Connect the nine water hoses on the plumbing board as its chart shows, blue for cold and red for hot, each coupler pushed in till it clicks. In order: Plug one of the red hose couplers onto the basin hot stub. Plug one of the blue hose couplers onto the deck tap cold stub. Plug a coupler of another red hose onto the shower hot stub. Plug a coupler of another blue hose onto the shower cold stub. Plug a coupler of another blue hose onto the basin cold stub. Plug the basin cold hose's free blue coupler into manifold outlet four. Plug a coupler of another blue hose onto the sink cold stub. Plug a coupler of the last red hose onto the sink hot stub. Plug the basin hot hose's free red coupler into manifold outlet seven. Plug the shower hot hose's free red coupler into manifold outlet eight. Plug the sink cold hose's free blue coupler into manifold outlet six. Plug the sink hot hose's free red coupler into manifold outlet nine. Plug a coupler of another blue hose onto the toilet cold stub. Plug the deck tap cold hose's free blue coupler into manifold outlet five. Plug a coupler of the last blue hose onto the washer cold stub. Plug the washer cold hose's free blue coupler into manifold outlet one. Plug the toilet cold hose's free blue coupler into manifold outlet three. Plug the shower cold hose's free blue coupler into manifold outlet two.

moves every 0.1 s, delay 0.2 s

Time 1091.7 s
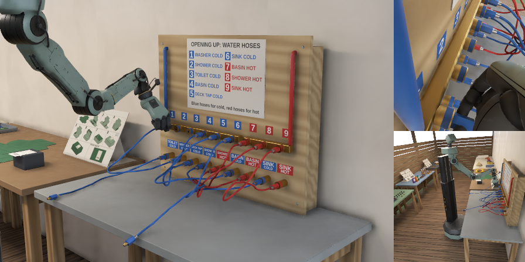C511 R458607802506592540563527427004t520538628i525568631m508554576r486551567e393564725

R501501501i500499500
Rt500499499i500499499
R500500500500500500500t500499499i500500499
Rt500496500i500502499
Rt502493500i500508499m500499504r500499504
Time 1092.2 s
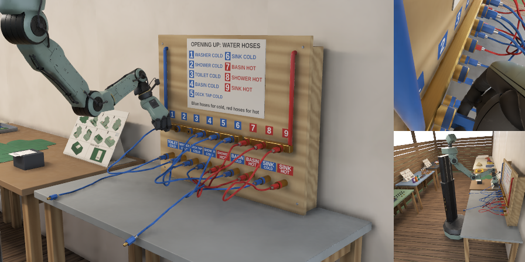C511 R458607802506591540564527428007t519536628i524570632m508554576r486551567e393564724

R498497498t503490500i499514498m500498508r500499506
R495487491500499500500t502494500i499511499m500498509r501499506
R491479484500496500500t501499500i499505500m500500508r501499506
R486482479500489499500m500501505r500499506
R480489476500483498500t500503500m500501504r500499505
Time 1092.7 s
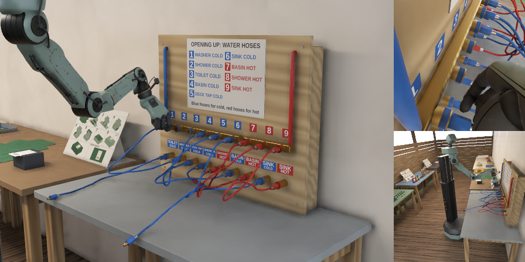C511 R457603800506591540565527429022t522526628i523583630m508551585r486550574e391567721

R476494475500479498500
R469503475500473498500
R464511476500468497500
R462516479500466497500
R463517481501466497500
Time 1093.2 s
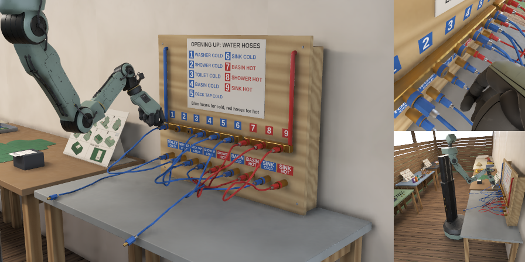C511 R443600787493591541588524460020t522529628i523583630m508553590r487549580e381583702

R465518483502467498500
R467518485503467498500
R468518486503467498500
R468517486503467499500
R468517487503466500500
